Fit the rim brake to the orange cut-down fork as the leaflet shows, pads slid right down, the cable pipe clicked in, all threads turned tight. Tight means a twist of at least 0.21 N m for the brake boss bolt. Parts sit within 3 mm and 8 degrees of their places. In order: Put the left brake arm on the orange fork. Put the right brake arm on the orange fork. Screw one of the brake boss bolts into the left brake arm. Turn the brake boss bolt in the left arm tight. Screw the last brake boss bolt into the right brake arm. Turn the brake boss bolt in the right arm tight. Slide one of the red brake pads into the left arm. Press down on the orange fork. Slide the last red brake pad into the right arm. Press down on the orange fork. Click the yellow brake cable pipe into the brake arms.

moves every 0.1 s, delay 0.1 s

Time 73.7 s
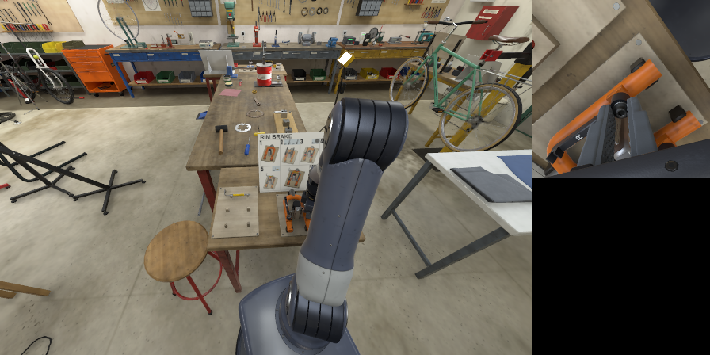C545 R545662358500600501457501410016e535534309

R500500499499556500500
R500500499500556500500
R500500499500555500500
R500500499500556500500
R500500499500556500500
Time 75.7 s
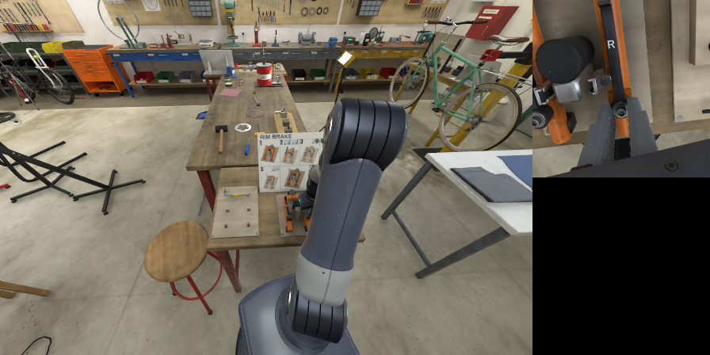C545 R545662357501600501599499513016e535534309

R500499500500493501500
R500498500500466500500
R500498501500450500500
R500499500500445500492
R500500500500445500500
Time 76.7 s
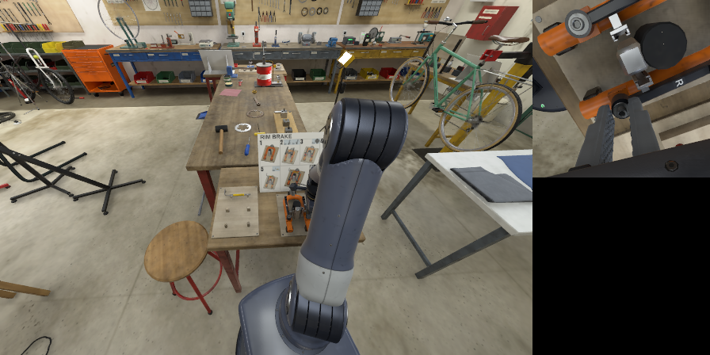C545 R545661357500600500497500600018e535534309

R500500500500444500500
R500500500500445500500
R500500500500444500500
R500500500500445500500
R500500500500445500500
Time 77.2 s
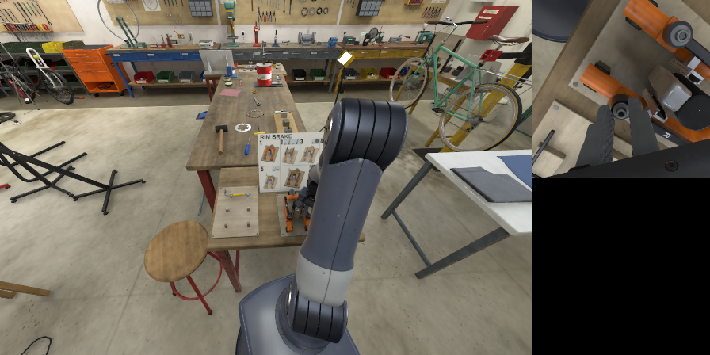C545 R545661357500600500412500547018e535534309

R500499500500446500500
R500499499500445500500
R500500499500444500500
R500500500500444500500
R500500500500446500500
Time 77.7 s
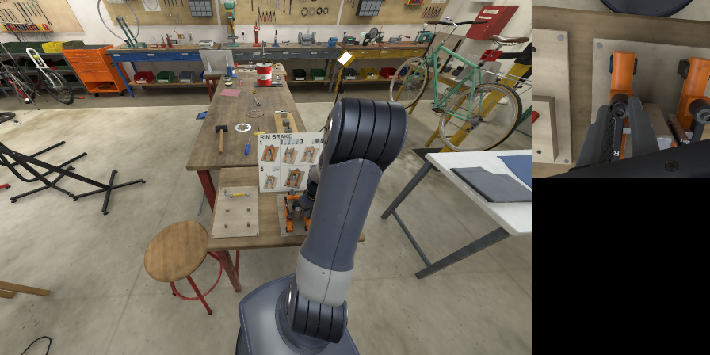C545 R545661357501600501414501448018e535534309

R500500500500446500500
R500500499500444500500
R500500500500444500500
R500500500500444500500
R500500500500444500500
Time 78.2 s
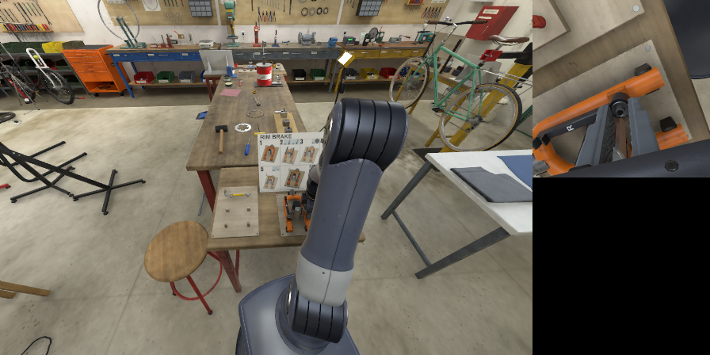C545 R545661357501600501500501400018e535534309

R500500499500444500500
R500500499500445500500
R500500500500445500500
R500499500500458501500
R500499500500480500500
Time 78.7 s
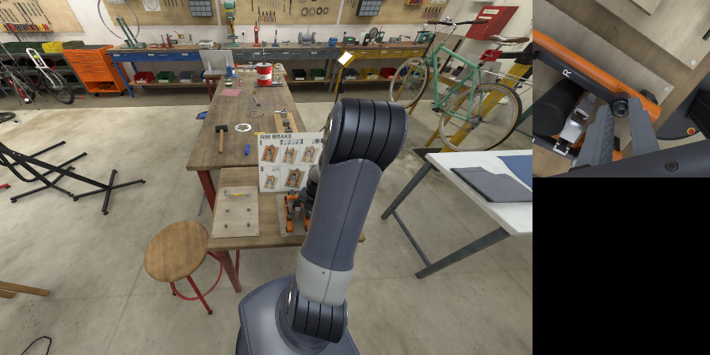C545 R545662357500600500585500447018e535534309

R500500500500495500500
hold
hold
R500500499500500500483
hold
hold
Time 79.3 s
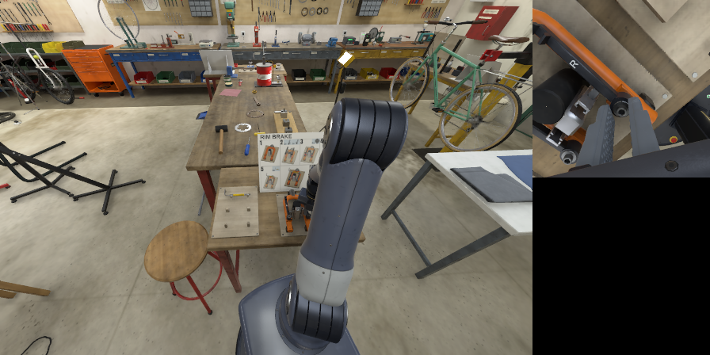C545 R545661357500600500590500456016e535534309

R500500500
hold
hold
R500500500500513500500
R500500500500535500500
R500500500500550500500
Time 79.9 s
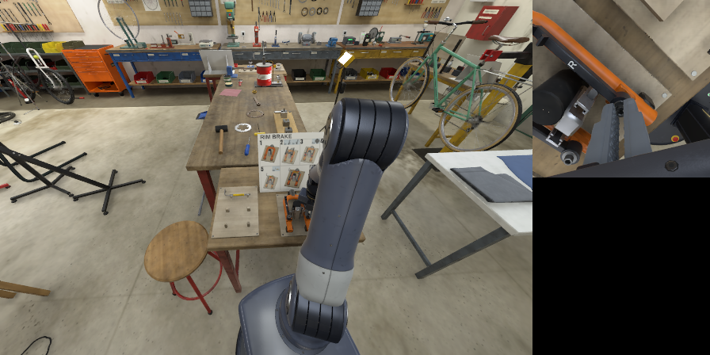C545 R545661357500600500587500450009e535534309

R500500500500555500500
R500500500500554500500
R501500500500555500500
R501500499500556500500
R501500499500555500500
